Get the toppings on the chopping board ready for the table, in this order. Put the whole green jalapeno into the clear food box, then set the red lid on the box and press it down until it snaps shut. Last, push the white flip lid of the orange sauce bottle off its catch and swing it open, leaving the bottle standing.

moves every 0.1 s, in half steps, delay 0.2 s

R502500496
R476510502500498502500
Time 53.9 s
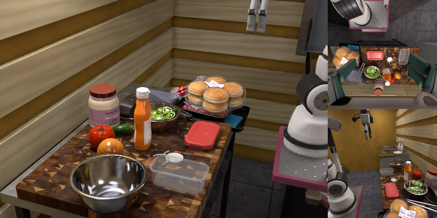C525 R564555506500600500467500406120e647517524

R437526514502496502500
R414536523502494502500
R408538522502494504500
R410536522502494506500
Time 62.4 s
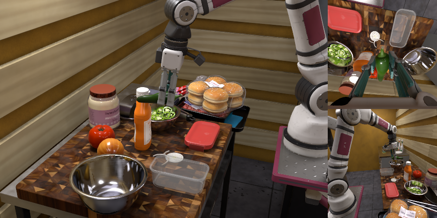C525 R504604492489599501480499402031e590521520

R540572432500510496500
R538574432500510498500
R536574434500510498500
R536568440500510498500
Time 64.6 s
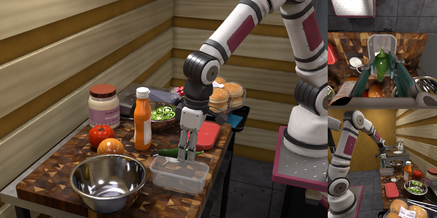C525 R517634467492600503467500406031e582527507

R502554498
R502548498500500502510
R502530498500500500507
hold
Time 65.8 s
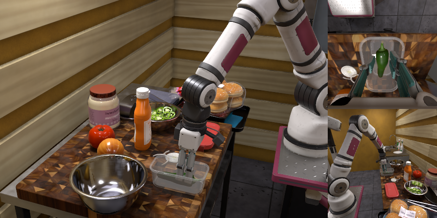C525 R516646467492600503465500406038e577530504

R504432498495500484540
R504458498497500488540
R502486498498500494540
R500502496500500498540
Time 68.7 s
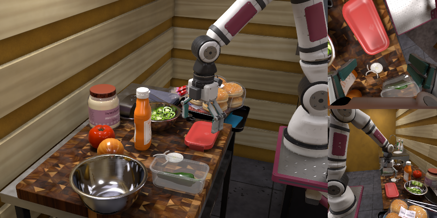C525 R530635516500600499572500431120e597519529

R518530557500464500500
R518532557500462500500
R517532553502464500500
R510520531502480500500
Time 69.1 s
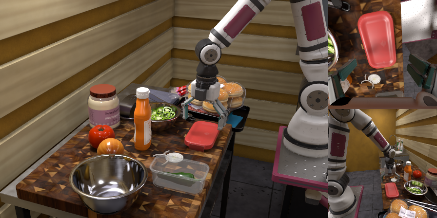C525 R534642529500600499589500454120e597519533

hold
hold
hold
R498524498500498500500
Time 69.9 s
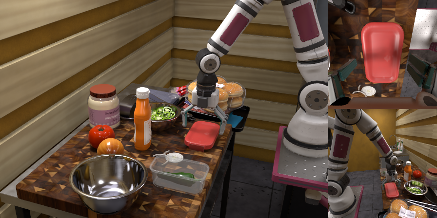C525 R535652535500600500594500467120e591522538

hold
hold
R500498498500500500465
hold
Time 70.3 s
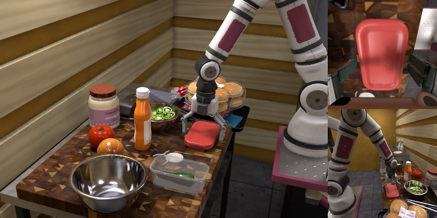C525 R535657535500600500594500467120e586524539

hold
hold
hold
hold
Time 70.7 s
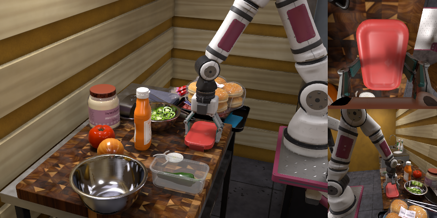C525 R535656535500600500594500467097e586524539

R497460484502514500500
R492424469502528500500
R489422459500534500500
R485444453500536500500
R485462451500536500500
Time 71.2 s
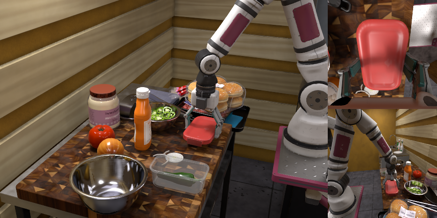C525 R534648532500600501590500457096e592521536

R487476453500534500500
R487486451500534500500
R485492447500536500500
R483498445500536500500
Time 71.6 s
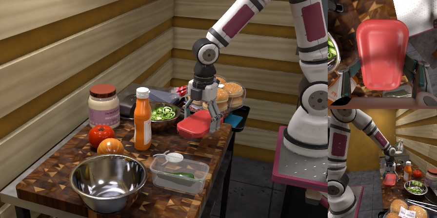C525 R530639522500600501575501434096e596519531

R484500443500534500500
R482500443500534500500
R482500443500534500500
R484500443500534500500
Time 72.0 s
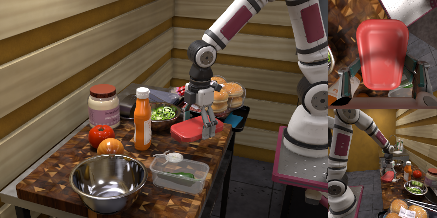C525 R526638511500600501555501416096e592521527

R484500441500534502500
R484500441500536502500
R484500443500536500500
R484500441500534500500
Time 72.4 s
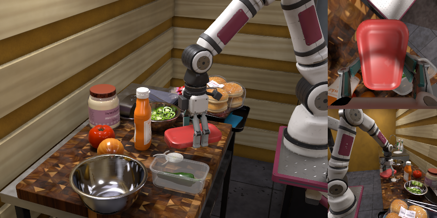C525 R522638499500600501531501405096e587523522

R482500443500534502500
R482500443500534502500
R484500443500534500500
R484504443500534500500
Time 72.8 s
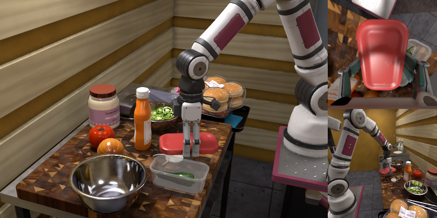C525 R518638486500600501504501400096e582525516

R484508443500532500500
R485514445500530500500
R485516447500526502500
R492510467500514502500
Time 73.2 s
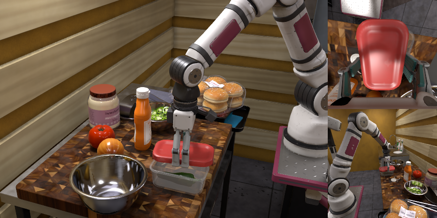C525 R514639474501600501478501402096e577529509

hold
hold
hold
R500500496500500500500
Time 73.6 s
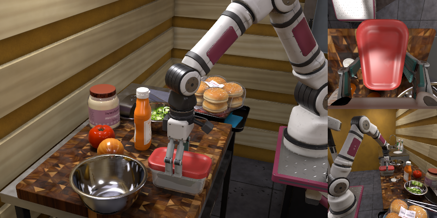C525 R511641468500600501466501406096e574532504

hold
hold
hold
R502506504498500500500
R501516508
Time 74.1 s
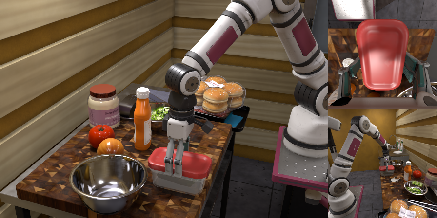C525 R511641467500600501466501406096e574532504

R502524506e483508513
R504532502
R500532500
R500538498498500502500
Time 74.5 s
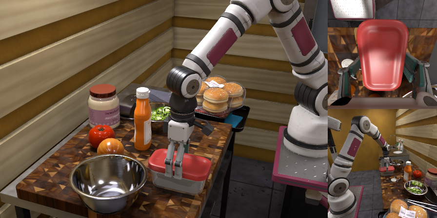C525 R511644469500600500466500406097e573532505

R500540498
hold
hold
hold
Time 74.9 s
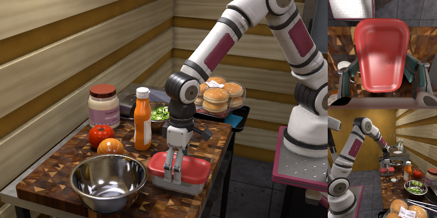C525 R511648469499600499466498406096e571534505

hold
hold
hold
R504498498
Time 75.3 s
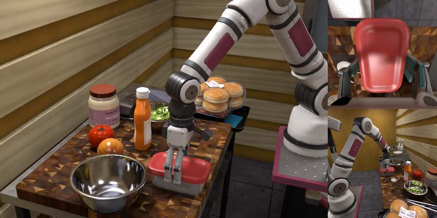C525 R511648469499600498466498406096e571534506

R504486498
R502484496
hold
hold
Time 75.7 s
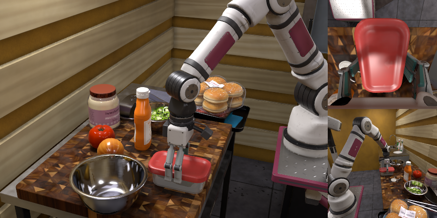C525 R511646469500600500466499406096e572534505

hold
R500508498
R502516498500500500524
R502512498
hold
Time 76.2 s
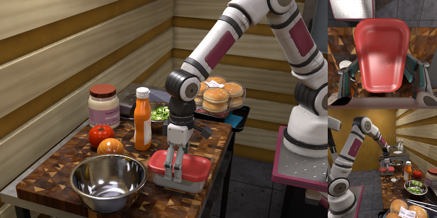C525 R511646469500600500466499406096e572534505

hold
hold
hold
R500456500500498500500
R496414506502494500494
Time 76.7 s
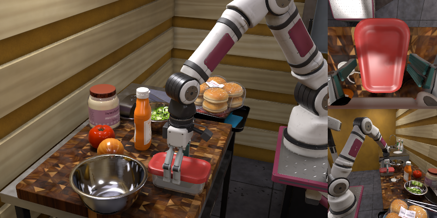C525 R511648469500600499466499406120e571534505

R491416515502482502500
R486442525504470502490
R482450533504464502500
R482452533504462500495
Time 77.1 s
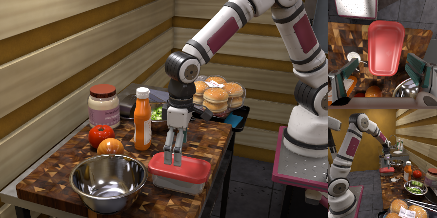C525 R510633472499600500476500403111e576530509

R482452535506462502500
R482452535506462502495
R484452535504462502500
R482452535504464502496
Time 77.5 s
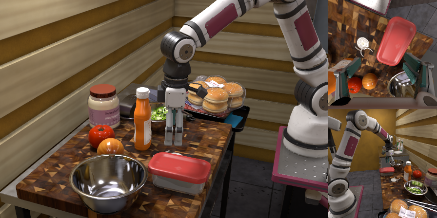C525 R506622480497600503505503400102e579527514

R482452533504464502500
R482454533504464502495
R482456535506462502500
R482460537506462502495
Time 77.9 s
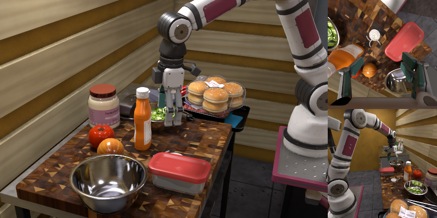C525 R502611488494600504533506406092e582525518

R480466539504464502500
R480470539504464502496
R482478537504464502500
R482482537504462502495
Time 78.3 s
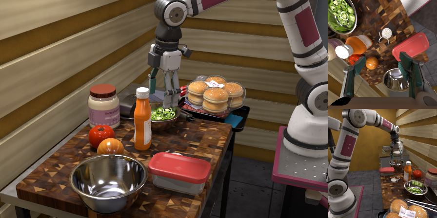C525 R497603498491599505558509419081e584524522

R482488535504462502500
R482492533504464502494
R482494533504464502500
R482496535506462504495
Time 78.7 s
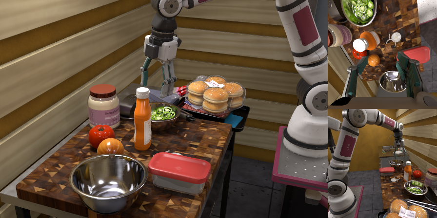C525 R493599506488599505579512440072e584524526

R484500535506462504500
R484502535504464502495
R482506535504464502500
R482506533504466502500
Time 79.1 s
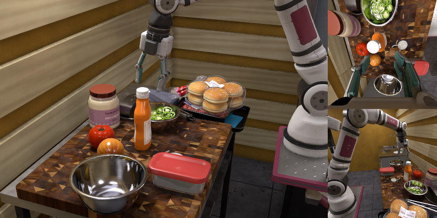C525 R489599515485599504593516466060e583524530

R491504519502478502500
R498500506
hold
hold
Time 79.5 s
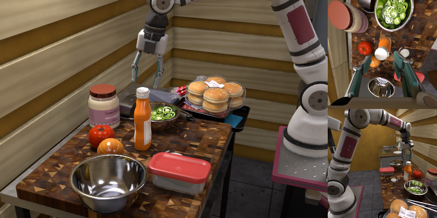C525 R486600521483598503597517485058e582525534

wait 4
R502498494
hold
hold
hold
